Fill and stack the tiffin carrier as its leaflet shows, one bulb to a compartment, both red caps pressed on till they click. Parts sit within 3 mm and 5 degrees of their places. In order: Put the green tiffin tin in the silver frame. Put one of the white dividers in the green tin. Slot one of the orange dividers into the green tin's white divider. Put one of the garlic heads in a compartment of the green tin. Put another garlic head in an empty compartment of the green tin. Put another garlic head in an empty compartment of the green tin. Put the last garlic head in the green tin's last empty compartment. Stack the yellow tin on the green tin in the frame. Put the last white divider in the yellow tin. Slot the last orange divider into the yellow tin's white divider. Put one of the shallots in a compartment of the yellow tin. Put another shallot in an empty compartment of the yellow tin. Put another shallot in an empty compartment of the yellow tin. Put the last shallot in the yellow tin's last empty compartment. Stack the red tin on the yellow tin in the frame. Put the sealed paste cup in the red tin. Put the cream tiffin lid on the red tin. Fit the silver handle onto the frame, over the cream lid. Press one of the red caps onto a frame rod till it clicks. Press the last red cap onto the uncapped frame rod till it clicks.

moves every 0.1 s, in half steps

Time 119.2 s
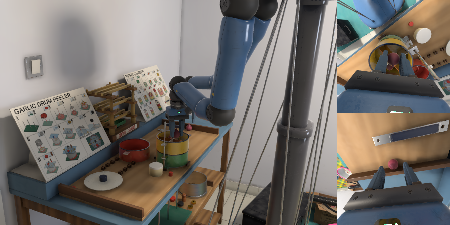C517 R533656710499600500409499542052e575574646 L512633595500600500406500465034e547584523

R504520502499500498500 L502504499
R507536503 L503510498
R506544501 L503528498
R503546501502500499500 L502544499
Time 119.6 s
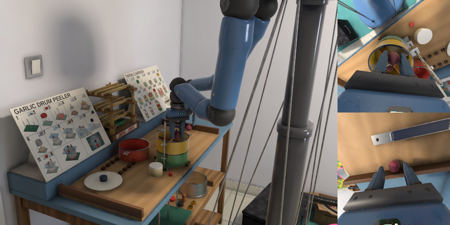C517 R534662710500600499409500542052e573572649 L512636594500600500406500465034e548584523

R498536501 L500554500
R498524501500500500460 L498556501
R498512501500500500460 L500544500
R500506500500500500460 L500528500
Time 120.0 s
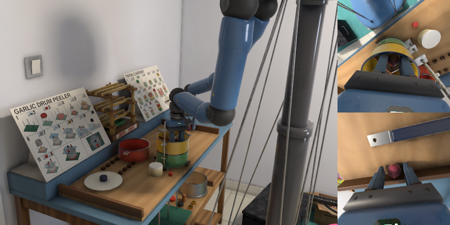C517 R534667710501600500409501542049e571570652 L512647594500600500406500465034e548584523

R500502500500500500460 L502514499
R501502502500500500465
hold
hold
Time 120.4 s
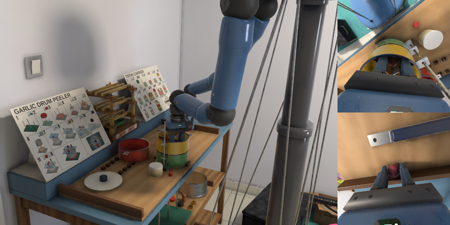C517 R534667710501600500409501542034e571570652 L513649594500600500406500465034e548584523

R498504501
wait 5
R498504504
hold
hold
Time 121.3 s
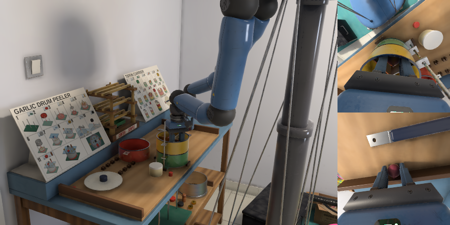C517 R534667710501600500409501542034e571569653 L513649594500600500406500465034e548584523

hold
L500502500500500500510
L500502500500500500504
hold
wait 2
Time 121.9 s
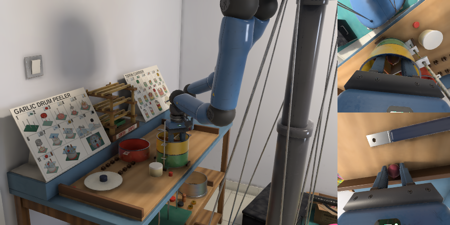C517 R534667710501600500409501542034e571569653 L512649594500600500406500465043e548584523

hold
R499502503 L500500500
R500488500 L500482500
R501472497501498502500 L500462500
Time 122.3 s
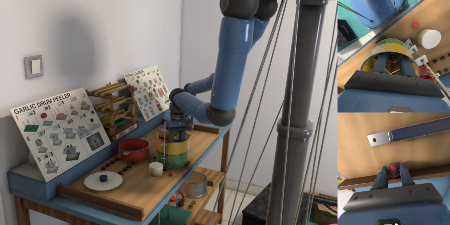C517 R534665710501600500409501542034e572570651 L512645594500600500406500465038e548584522

R503470491501492502500 L500448500
R505472479501486502500 L500442500500502500500
R507466464502478503500 L493442507497514499500
R509456450503470505500 L483444514497530499492
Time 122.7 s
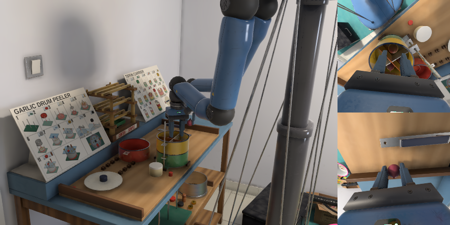C517 R535657704498600502404498529034e578577641 L511632595500600500404500473038e547584524

R511446434505460504500 L466450518499544498500
R512440422505452504500 L450460522499554498500
R513440416505448504500 L433476519500558500500
R513444413504446502500 L423490514501558502500
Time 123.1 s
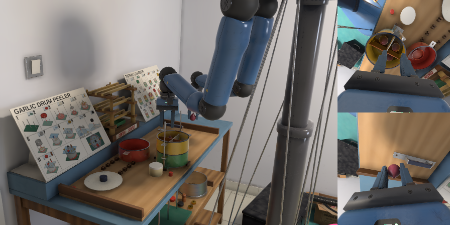C517 R538643687494600505400494493034e589583623 L499624599501600499401501514038e541582532

R512448412504444499500 L419506512501560502500
R508452412504444499500 L419522510501560502500
R505458412504442499500 L424536506502558503500
R505464412503442498500 L432548503502558503500
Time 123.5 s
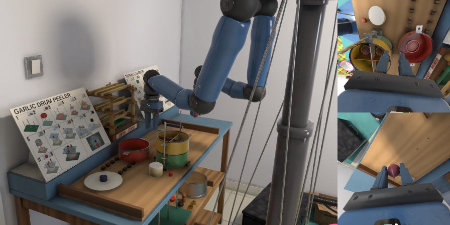C517 R540632668492599506413496451034e599585609 L482630601500600500417500556030e532579538

R504468410504440495500 L442558501501556502500
R501472410504440495500 L456564499501552502500
R498478409502440496500 L467564498501546502500
R494482410501438494500 L477556499501536502500
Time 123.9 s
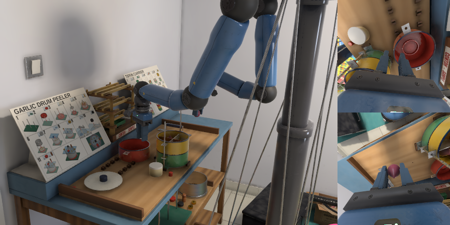C517 R540626651492600506438500421034e609584602 L473641601500600500441500581030e526576542

R491486409500438493500 L486546497500526500500
R486492410498438494500 L489534498498520501500
R478500411498438494500 L492524498499512503500
R470506414498440494500 L496516501501506502500
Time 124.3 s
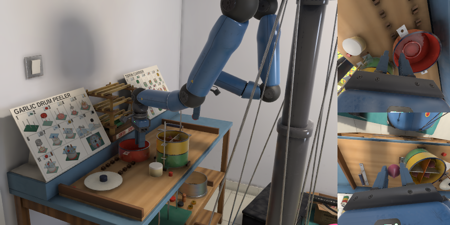C517 R537623631495600504481503402034e614584605 L470649600500600500454500589030e524574543

R459516419498442494500
R449524426497446495500
R446530440497456495500 L500502500500500500500
R449534455497466495500
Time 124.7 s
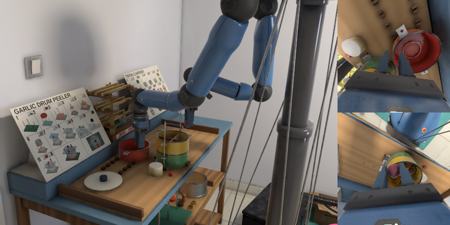C517 R525628614499600502523502403034e606585609 L470650600499600500455500590030e524574544

R457532469496476498500
R469526480497484499500
R480518489500490500500 L500502500
R488512494500494500500
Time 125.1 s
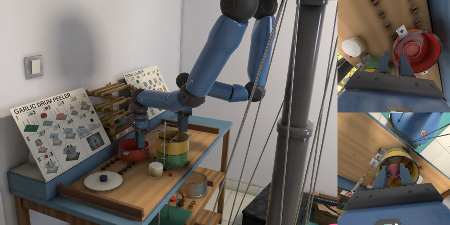C517 R519633610500600500534500406034e599585610 L470650600500600500455500590030e524574543

R495508496
hold
hold
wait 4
R502500499
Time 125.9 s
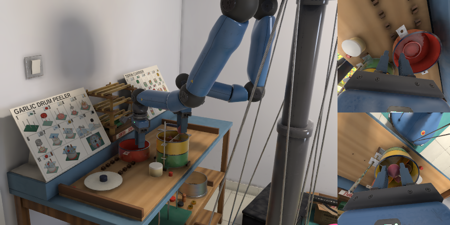C517 R519633610500600500535500406034e598585610 L470650600499600500455500590030e524574543

hold
hold
hold
R501506497
R502510496
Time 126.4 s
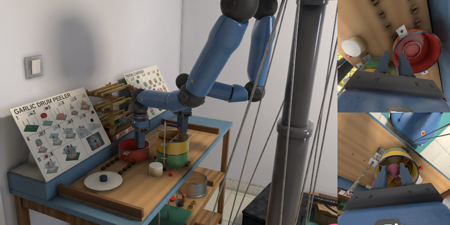C517 R519634609500600500535500406034e598585610 L470650600500600500455500590030e524574544

R502528496
R502546499
R500554500
R500554500
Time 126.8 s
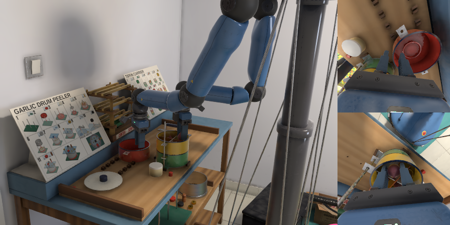C517 R519643609500600500535500406034e599585610 L470650600499600500455500590030e524574543

R500544500
R500528500
R500514500
hold
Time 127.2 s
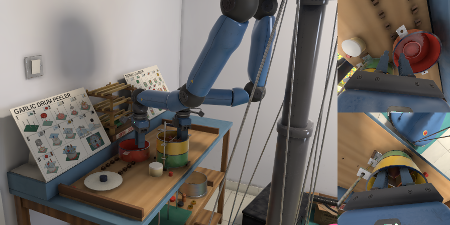C517 R519648609500600500535500406034e599585610 L470650600500600500455500590030e524574543

R500502500
hold
R500502500500500500510 L500506500
R500502500500500500504 L501520502
L503536501499502498500
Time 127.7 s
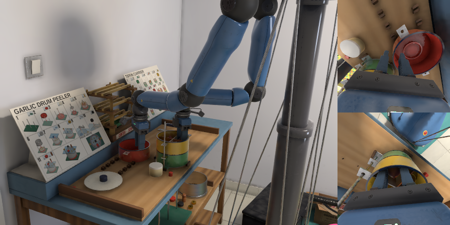C517 R519648609500600500535500406043e599585610 L470652600500600500456500590030e523574544

L503544501
L500544500500500500470
L500534500
L500522500
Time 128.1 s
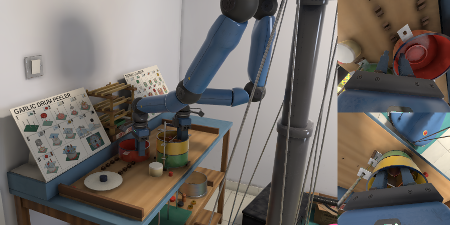C517 R519648609500600500535500406038e599585610 L471660600500600499456501590029e521572547

L500514500
R500498500
R500480500
R500460500
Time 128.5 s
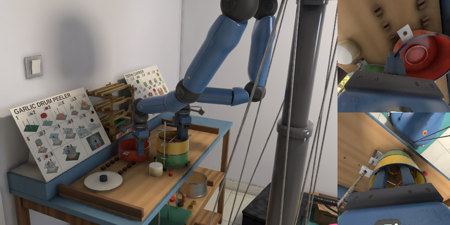C517 R519646609500600500535500406038e599585610 L470661601500600500456500590004e520571547

R500452500
R499456498
R499468498
R500482500
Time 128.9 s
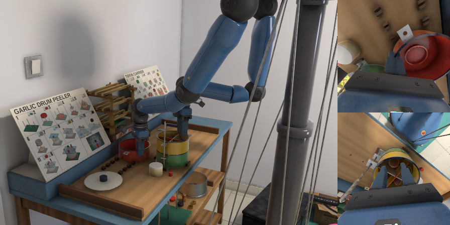C517 R519636609500600500535500406038e599585610 L470661601500600500456500590004e520571547

R500494500
R500500500
hold
hold
R515494507499502503500 L500482500502498499500
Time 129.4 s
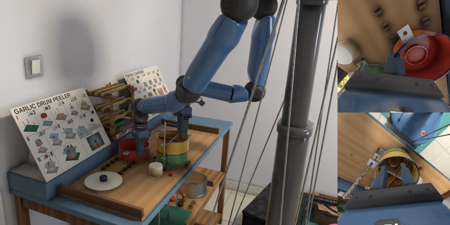C517 R519635610500600500535500406038e599585610 L471661600500600499456501590004e520571547

R530484516503504508500 L503458501502492499500
R544476533505512511500 L506436505502474503500
R554474553505518514500 L513424505502456503500
R555482576502524511500 L516420506504444502500
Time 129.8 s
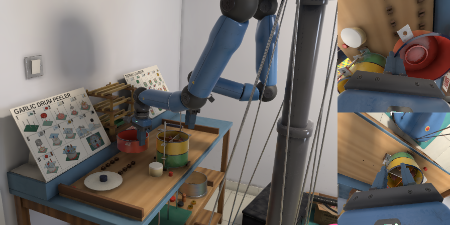C517 R529630619491600503524505403038e611584608 L473646601499600501435499576004e525575542

R550492597499530506500 L517424510506438501500
R538500608498532504500 L514430513504436499500
R528508612497532502500 L512432514504434499500
R519516616497530502500 L510436515507434500500
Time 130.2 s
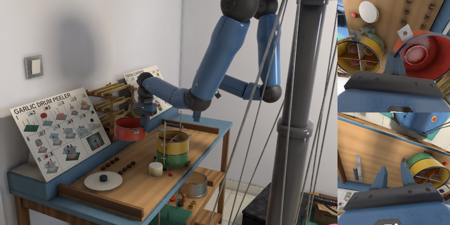C517 R538630643489599502500502400038e614583602 L476630603498600503406497535004e529577540

R513522617498528504500 L510438518507434500500
R509524612499526506500 L512442521507434500500
R508524604501522504500 L511446524507434500500
R508524589501516504500 L508452526509432499500
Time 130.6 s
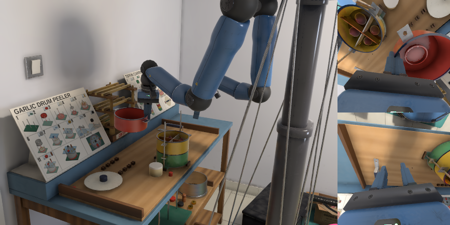C517 R540634666485599503482500402038e603585605 L478617608495600507401497483004e529577542

R505520574501510504500 L504458531510432500500
R503516557501508502500 L503464532512432499500
R502512542 L504468534511432498500
R504508527503502501500 L506476537509432496500
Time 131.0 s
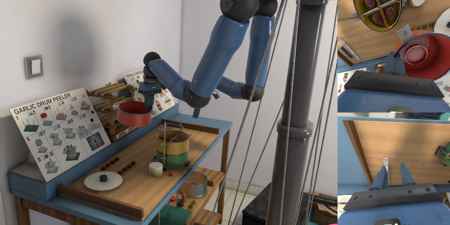C517 R541637678484599503478500403038e598585611 L479609615492599512424502435004e529575545

R503506515501502502500 L506480540509434496500
L509484538509434496500
R499502503 L513488540508432494500
L521496537506432491500
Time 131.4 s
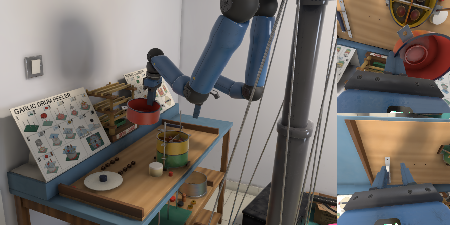C517 R541637679483598504477500403038e597585612 L481606623491599514460509409004e528572550

L532500532503434491500
L545508523498436489500
L554516511494440487500
L557524497490450490500
